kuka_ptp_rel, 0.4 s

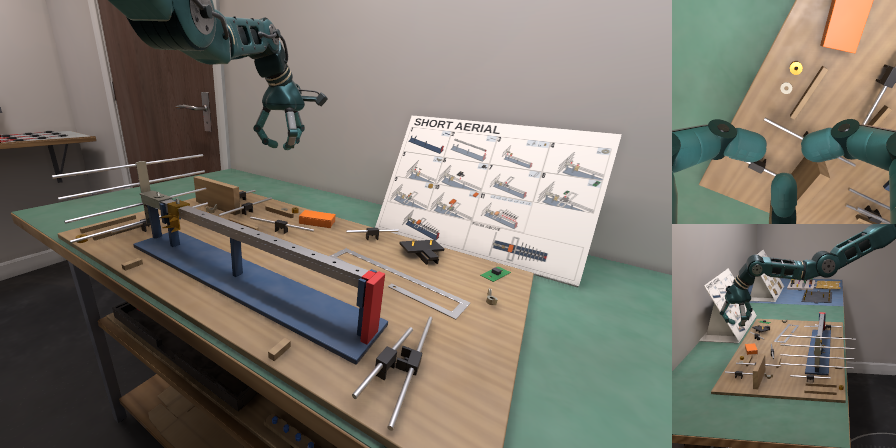R joints -21 56 43 -14 -61 -158, 679 204 173, 0 0 -100, -100 -2 0, 28, tips 0 -22 136, 19 11 136, -19 11 137. Torso joints 730. Base. Camera 64 -362 315, 78 50 -38, 56 -83 5

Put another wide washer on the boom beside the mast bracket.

PTP_REL {A1 0.00, A2 -0.03, A3 -0.72, A4 -0.10, A5 0.72, A6 0.22}
GRIP(27.7)
SET_torso({t1 -38.6})
